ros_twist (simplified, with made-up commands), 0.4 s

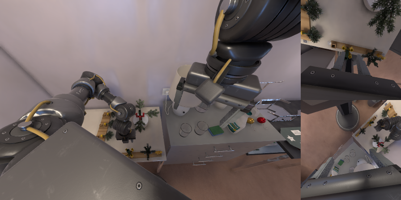R 317 -2 649, 0 0 -100, 0 100 0, 110. L 270 283 194, -1 0 -100, 52 -85 0, 35. Base. Camera 120 38 869, 59 32 -74, 48 -88 0

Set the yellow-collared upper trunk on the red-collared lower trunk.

right_twist: {linear: {x: 0.000, y: 0.000, z: 0.000}, angular: {x: 0.00, y: 0.00, z: 0.00}}
right_gripper: {position: 0.110}
left_twist: {linear: {x: -0.078, y: -0.020, z: -0.126}, angular: {x: 0.01, y: -0.03, z: -0.02}}
left_gripper: {position: 0.035}
cmd_vel: {linear: {x: 0.000, y: 0.000}, angular: {z: 0.000}}
